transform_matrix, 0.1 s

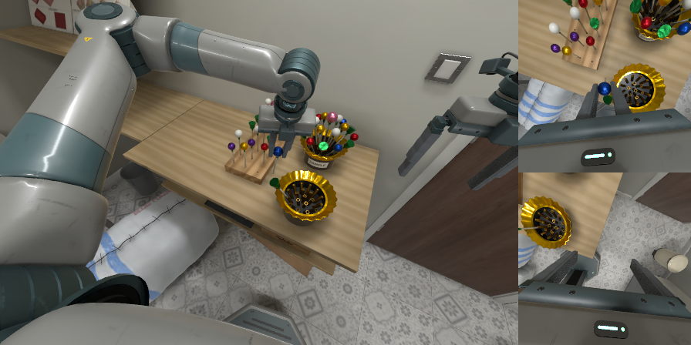R 504 -281 326, 0 0 -100, 0 -100 0, 128. L 558 87 256, 25 13 -96, 24 -97 -6, 29. Base. Camera 132 21 644, 64 19 -75, 28 -96 0
right matrix: 1.000 0.000 -0.003 0.504 0.000 -1.000 -0.001 -0.281 -0.003 0.001 -1.000 0.326; gripper: 0.128
left matrix: 0.936 0.245 0.254 0.558 0.219 -0.968 0.126 0.087 0.277 -0.062 -0.959 0.256; gripper: 0.029
base: 0.000 0.000 0.000

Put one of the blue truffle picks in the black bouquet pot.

right matrix: 1.000 0.000 -0.001 0.504 0.000 -1.000 -0.001 -0.282 -0.001 0.001 -1.000 0.326
left matrix: 0.935 0.097 0.342 0.511 0.050 -0.988 0.143 0.041 0.352 -0.116 -0.929 0.259
